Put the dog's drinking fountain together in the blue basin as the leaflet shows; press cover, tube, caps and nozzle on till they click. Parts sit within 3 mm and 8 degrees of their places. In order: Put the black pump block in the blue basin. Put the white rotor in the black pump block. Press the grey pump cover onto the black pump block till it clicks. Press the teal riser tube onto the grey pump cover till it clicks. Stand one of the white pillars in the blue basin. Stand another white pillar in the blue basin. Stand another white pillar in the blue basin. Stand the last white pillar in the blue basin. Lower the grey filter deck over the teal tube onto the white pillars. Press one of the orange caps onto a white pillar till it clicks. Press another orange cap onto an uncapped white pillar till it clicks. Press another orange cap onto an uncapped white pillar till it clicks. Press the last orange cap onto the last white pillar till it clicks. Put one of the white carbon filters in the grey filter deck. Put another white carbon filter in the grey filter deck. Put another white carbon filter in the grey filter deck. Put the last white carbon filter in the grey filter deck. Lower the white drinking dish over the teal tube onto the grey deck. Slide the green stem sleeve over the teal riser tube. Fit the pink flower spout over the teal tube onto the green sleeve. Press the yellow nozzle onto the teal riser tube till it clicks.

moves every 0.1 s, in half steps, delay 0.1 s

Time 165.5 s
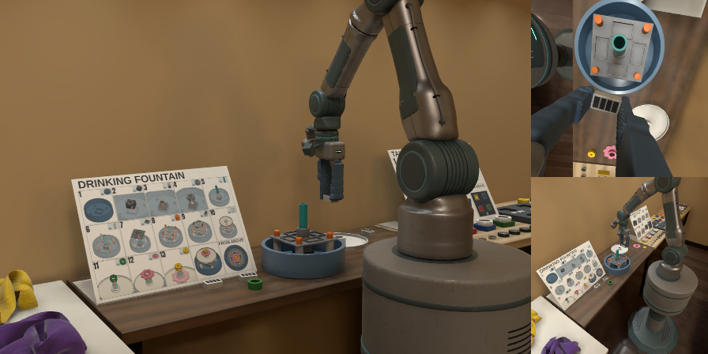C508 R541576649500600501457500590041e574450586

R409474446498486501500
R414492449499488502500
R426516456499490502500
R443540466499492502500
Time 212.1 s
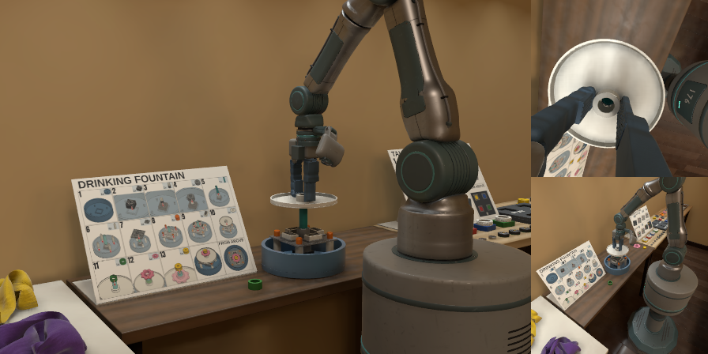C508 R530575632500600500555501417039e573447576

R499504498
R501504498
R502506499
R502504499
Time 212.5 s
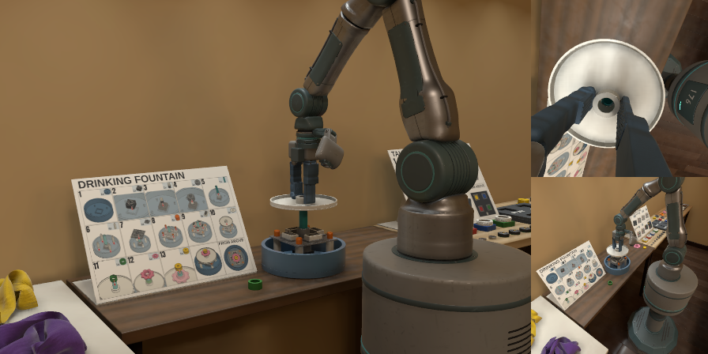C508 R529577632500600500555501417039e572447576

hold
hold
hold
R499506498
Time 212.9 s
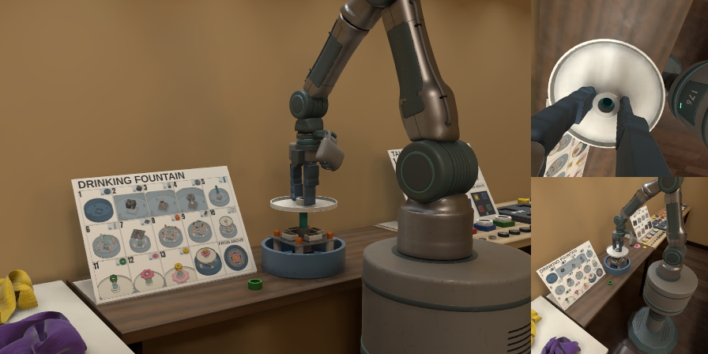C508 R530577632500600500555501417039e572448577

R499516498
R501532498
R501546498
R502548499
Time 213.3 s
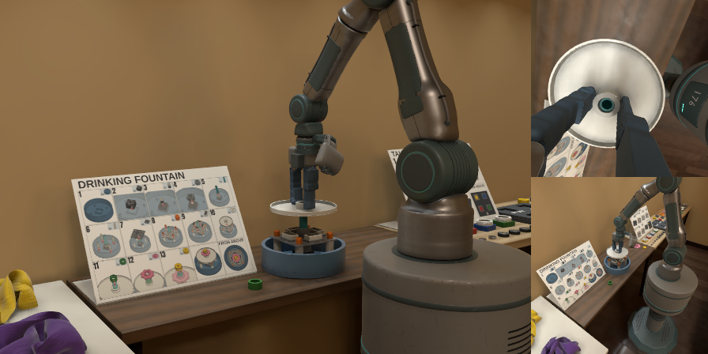C508 R529581632500600500555501417039e570449579

R502542499
R501528498
R501514498
R501506498
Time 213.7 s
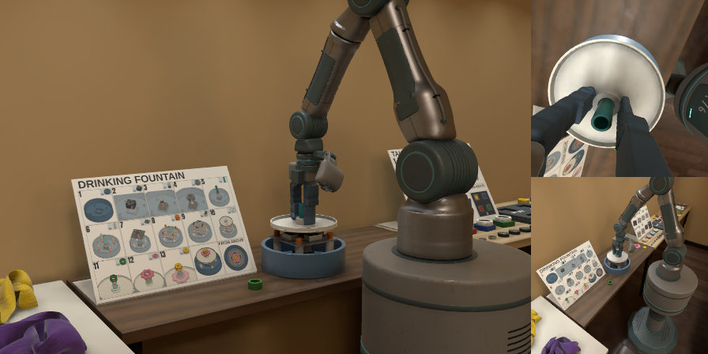C508 R529591632500600500555500417039e565452585

hold
hold
hold
R501498498500500500510
hold
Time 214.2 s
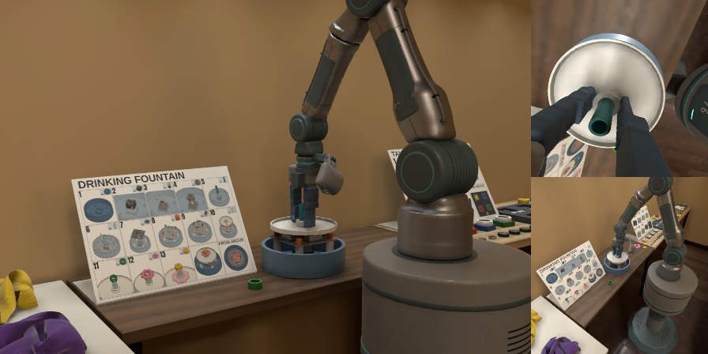C508 R529592632500600500555501417039e565452586

hold
hold
hold
hold
R501494498
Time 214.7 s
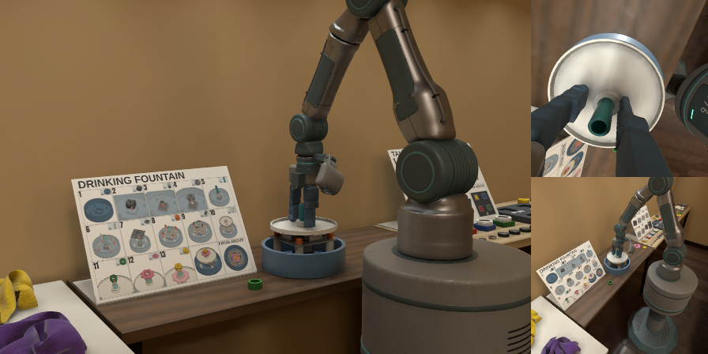C508 R529592632500600500555500417049e565452586

R501490496500500500497
R498478492
R494470487
R482466472500502500500
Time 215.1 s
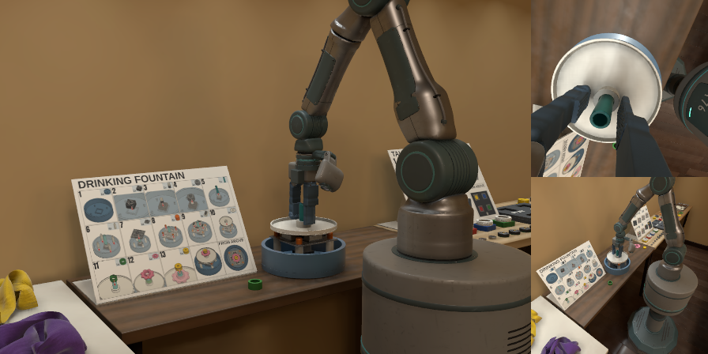C508 R529589631500600500555500417046e566451585

R469470455500504500500
R456482435500506500500
R447496425500506500500
R441506421501506502500
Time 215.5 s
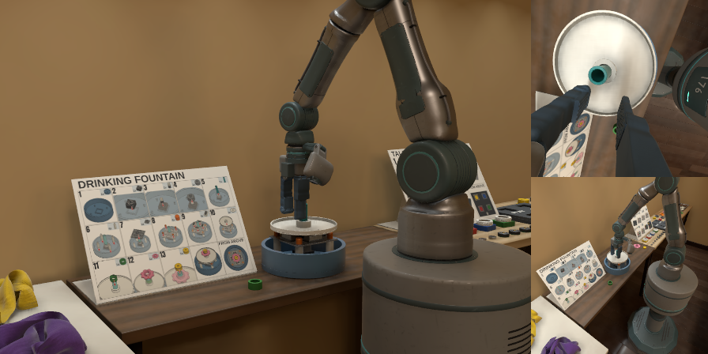C508 R521585620500600501552501415046e566449577

R441514419499506502500
R443524418498508501500
R444532422498508501500
R447546427499506502500
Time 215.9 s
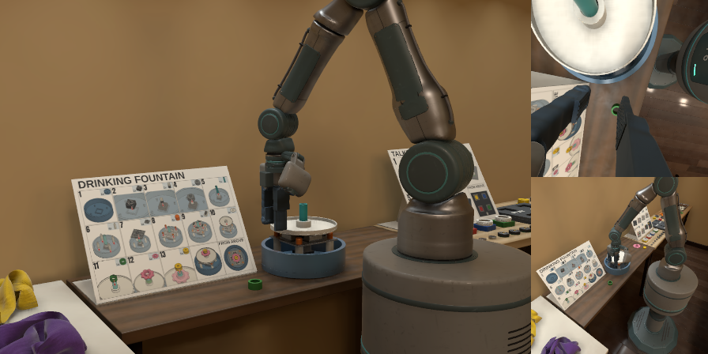C508 R508589603500600501547501412046e560449572

R456558435499504502500
R466568449499504502500
R476570463
R486566479499502502500
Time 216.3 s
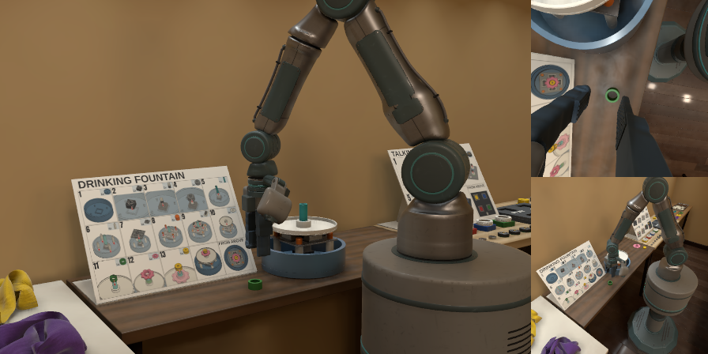C508 R499602591500600501544501410046e546455571

R495556489
R499536496
R501520498
hold
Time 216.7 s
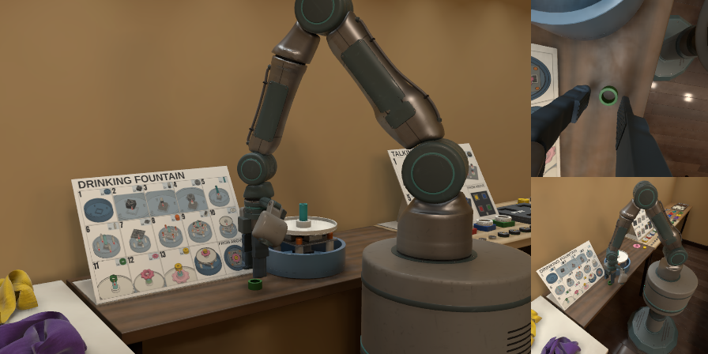C508 R497612589500600501544501410046e535462573

hold
hold
R502498501
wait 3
R502498501
hold
hold
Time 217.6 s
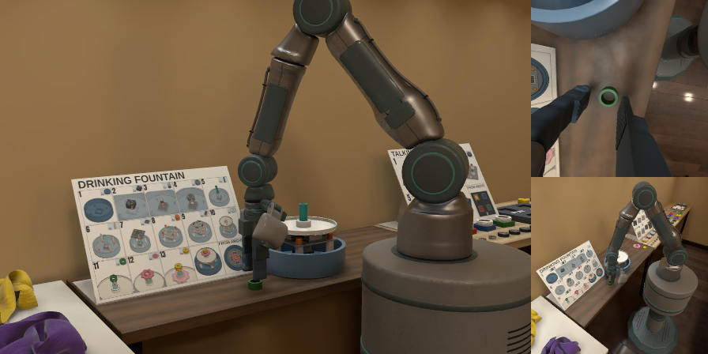C508 R497613589499600501544501410046e534462574

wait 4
R504506499
R504514499
R502522499
R501526502
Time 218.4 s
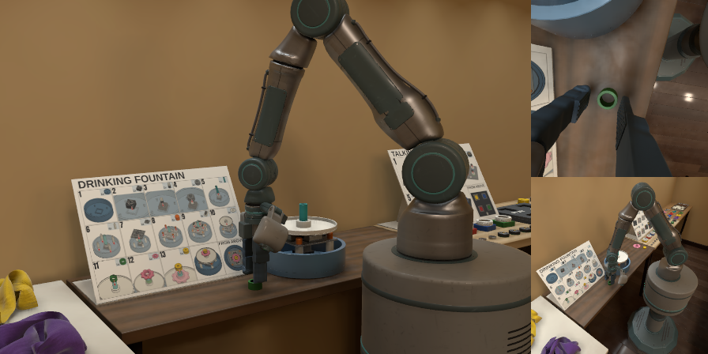C508 R498616589499600501544501410046e533463575

R501520504
R501510504
hold
hold
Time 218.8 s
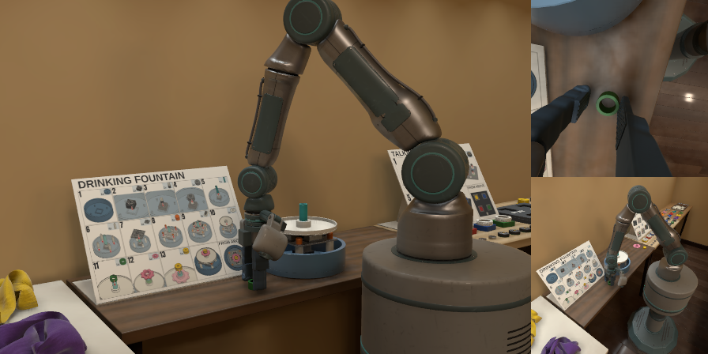C508 R497620590499600501544501410046e530467576

R502498499500500500460
R502498499500500500460
R502498499500500500460
R502496499500500500462
hold
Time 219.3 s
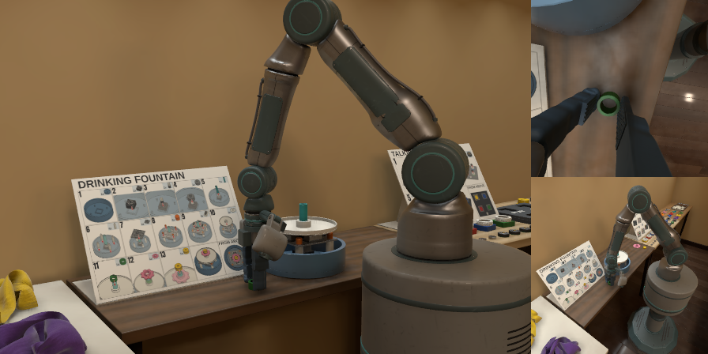C508 R497620590499600501544501410032e529467576

hold
hold
hold
R502486501
R505472503
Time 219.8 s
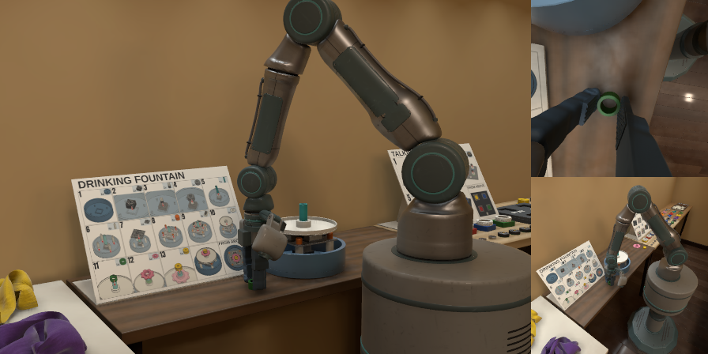C508 R497619590500600501544501410032e530467576

R511448509
R518430520
R528416536500502500500
R538412548
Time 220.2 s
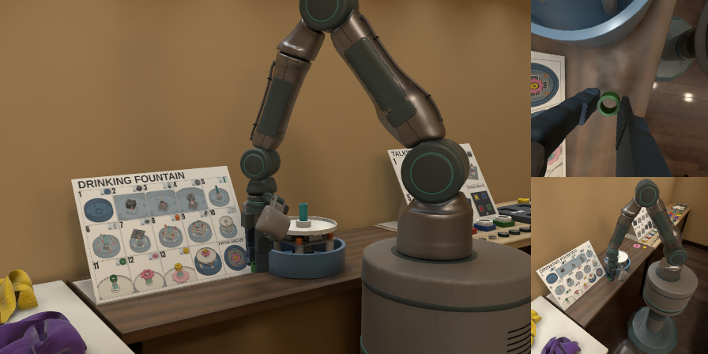C508 R499607593499600501544501410032e538460575

R545414558
R549418566499502498500
R552424569
R553428573501502498500
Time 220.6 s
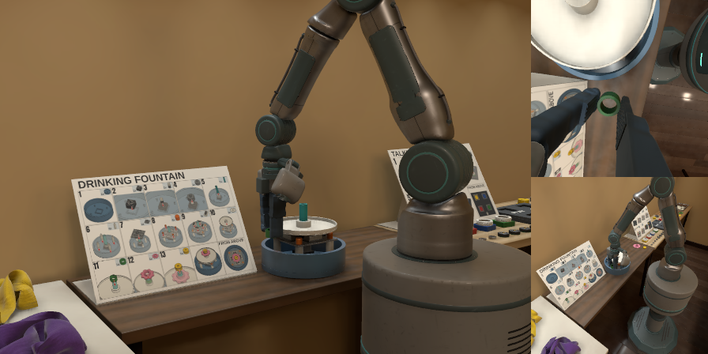C508 R509590606499600500543500410032e556451574

R555432574
R556436576501504498500
R553448573
R549462566
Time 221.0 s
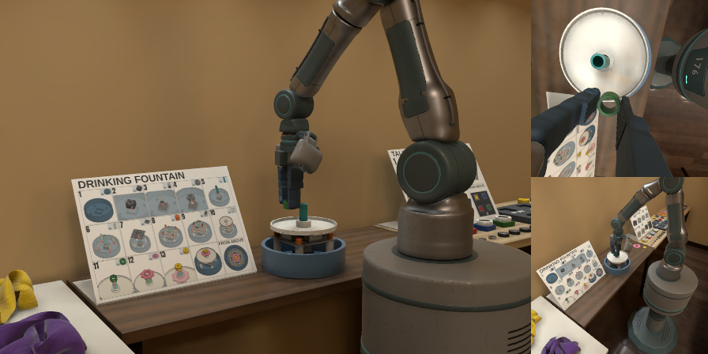C508 R521576621499600500541500409032e569447572

R539484554
R529504540504502499500
R518514522
R508512508
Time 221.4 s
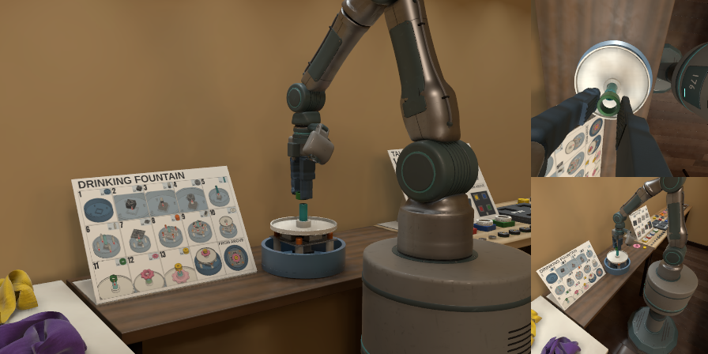C508 R528574632499600501540501408032e573447575

R502506501
hold
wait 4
R501498496
hold
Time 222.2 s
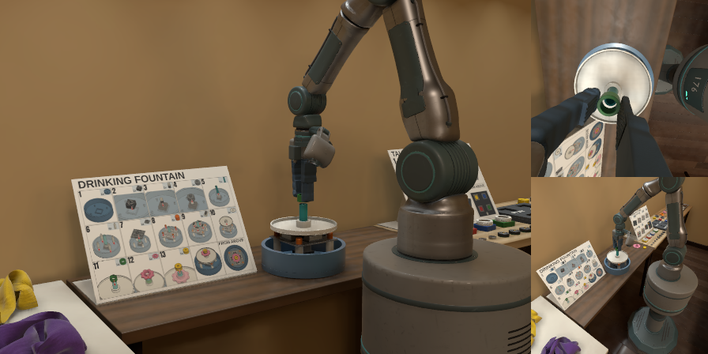C508 R528575632500600501540501408032e572447576

hold
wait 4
R499500498
R499504498
R502506499
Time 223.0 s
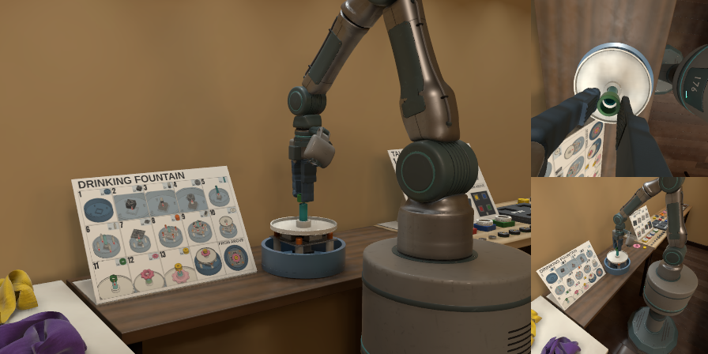C508 R528575632500600501540501408032e572447576

R502508499
R502508499
R499508498
R501508498
